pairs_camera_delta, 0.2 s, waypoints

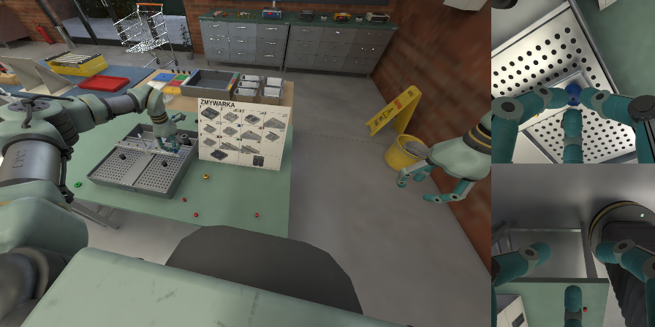R 450 57 429, 0 63 78, -66 58 -47, 48, tips 0 -32 147, 28 16 147, -28 16 147. L -326 -74 745, 0 63 78, 98 16 -13, 13, tips 0 16 146, 12 -7 145, -12 -7 146. Base. Camera 660, 0 -63 -78

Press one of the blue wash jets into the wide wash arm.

R: position x=+1 y=+0 z=+0 rotation rx=+0.4 ry=-0.2 rz=+0.2 grip=+1 thumb thumb_x=+0 thumb_y=+0 thumb_z=+0 index index_x=+0 index_y=+0 index_z=+0 middle middle_x=-1 middle_y=-1 middle_z=+0 | L: position x=+0 y=-2 z=-2 rotation rx=+0.1 ry=-0.3 rz=-0.3 grip=+22 thumb thumb_x=+0 thumb_y=+10 thumb_z=+1 index index_x=+10 index_y=-6 index_z=+1 middle middle_x=-10 middle_y=-6 middle_z=+1 | base forward=+0 left=-1 turn_left=+0.0
